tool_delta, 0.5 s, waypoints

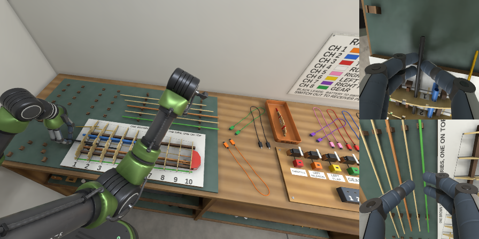R 34 506 453, 2 99 13, -14 13 -98, 11, tips 0 -15 145, 12 13 146, -12 14 147. L -442 594 352, -3 98 -19, 12 19 97, 3, tips 0 11 145, 12 -9 147, -12 -9 147. Base. Camera 650, 3 79 62, 100 -4 0

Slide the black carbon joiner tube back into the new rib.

R500500500500500500501t500500500i500500500m500500500 L467499499499499499497t500497498i500503498m500503499 B500500500
